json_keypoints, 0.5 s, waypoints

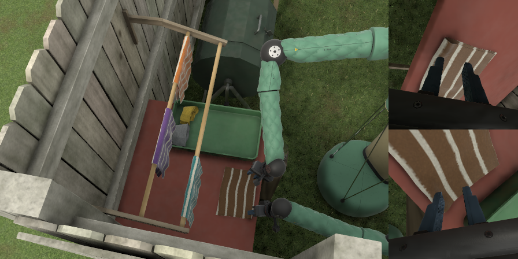R 824 -139 64, 34 -28 -90, 53 -73 43, 29. L 908 28 59, 44 -29 -85, 82 -25 51, 29. Base. Camera 1178 288 1820, -10 -40 -91, -91 41 -8
{"right": {"points": [783.6, -104.5, 171.9, 811.0, -120.6, 53.6, 837.0, -156.6, 74.7]}, "left": {"points": [855.8, 62.9, 160.7, 928.2, 21.6, 71.0, 888.0, 33.8, 46.2]}, "base": [0.0, 0.0, 0.000]}

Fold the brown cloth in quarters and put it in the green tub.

{"right": {"points": [860.3, -116.5, 185.8, 879.1, -117.1, 64.7, 895.6, -161.6, 77.5]}, "left": {"points": [864.9, 58.8, 168.3, 935.4, 26.5, 73.1, 888.1, 27.4, 51.9]}, "base": [0.0, 0.1, 0.000]}
